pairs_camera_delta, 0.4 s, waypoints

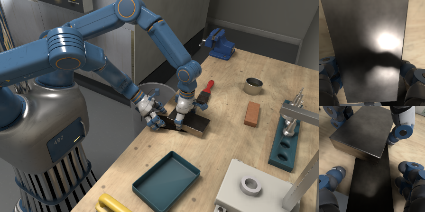R 5 47 1026, 72 65 26, -17 52 -83, 82, tips 0 -54 116, 15 51 117, -15 51 117. L 105 50 1017, -1 80 61, -49 52 -70, 84, tips 0 51 116, 15 -56 117, -16 -56 117. Camera 1613, 6 -77 -64

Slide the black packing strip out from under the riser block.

R: position x=+2 y=-9 z=+22 rotation rx=-0.4 ry=+2.5 rz=+1.7 grip=+1 thumb thumb_x=+0 thumb_y=+0 thumb_z=+0 index index_x=+0 index_y=+0 index_z=+0 middle middle_x=+0 middle_y=+1 middle_z=+0 | L: position x=+0 y=+2 z=+0 rotation rx=-3.0 ry=-1.2 rz=+1.2 grip=-15 thumb thumb_x=+0 thumb_y=-21 thumb_z=-3 index index_x=+0 index_y=+18 index_z=+0 middle middle_x=+2 middle_y=+17 middle_z=+0
